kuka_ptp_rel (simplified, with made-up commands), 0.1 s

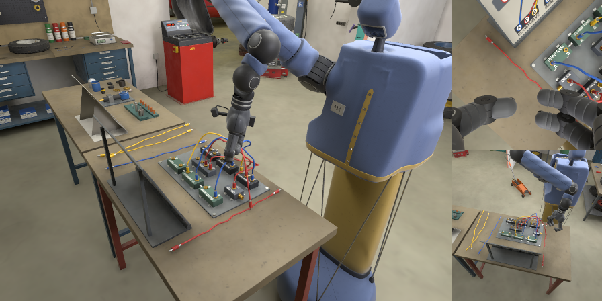R joints 132 24 -116 117 -73 25 -44, 663 -88 304, 9 -12 -99, -75 -66 1, 23, tips 0 -24 159, 15 22 160, -15 22 160. Torso joints 691. Base. Camera 1197 580 830, -52 -68 -51, -80 60 1

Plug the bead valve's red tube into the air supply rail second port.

PTP_REL {A1 -0.43, A2 -3.48, A3 -0.50, A4 -0.43, A5 -2.79, A6 1.69, A7 5.78}
GRIP(24.1)
